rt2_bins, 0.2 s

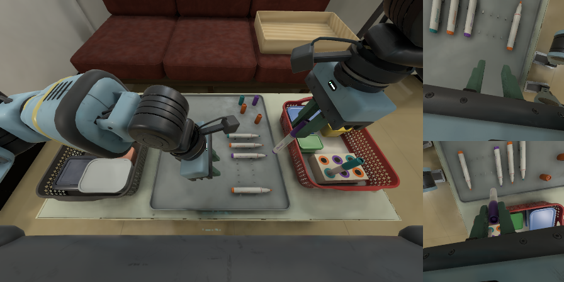R 484 -189 224, 1 8 -100, 100 6 2, 18. L 439 -9 116, 0 -39 -92, -100 -1 0, 30. Base. Head 0 60. Camera 310 0 468, 50 0 -87, 0 -100 0

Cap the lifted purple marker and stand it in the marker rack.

0 127 85 127 118 131 122 255 115 95 113 156 128 128 186 128 128 128 128 128
